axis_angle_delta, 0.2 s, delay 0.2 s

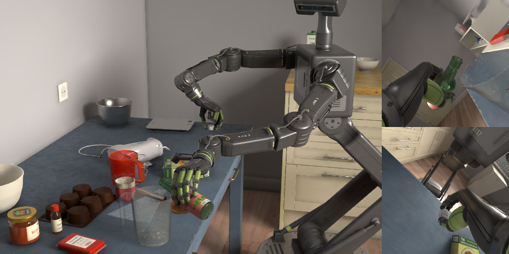R 455 -25 120, -1 0 -100, -100 8 1, 19, tips 15 28 124, 25 61 125, 6 62 125, -10 43 56, -22 42 51. L 578 752 148, 10 66 -74, -46 -63 -62, 32, tips 19 -18 124, 24 -62 125, 4 -68 125, -12 -72 121, -27 -67 109. Camera 588 2037 753, -2 -96 -29, -100 3 -1

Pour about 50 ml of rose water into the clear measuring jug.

right position: 0.0 0.0 0.0; gripper: 0.4; thumb: 0.1 2.1 -0.7; index: -0.3 -1.0 -0.3; middle: 0.0 -1.0 -0.4; ring: 0.0 -0.1 0.0; little: 0.0 0.0 0.0
left position: 0.6 -0.7 0.3; rotation: -0.71 -0.71 0.00 12.0; gripper: 1.7; thumb: 0.0 -4.4 -1.7; index: -0.4 2.3 -0.9; middle: 0.0 1.3 -0.4; ring: 0.0 0.5 -0.1; little: 0.1 0.2 0.0
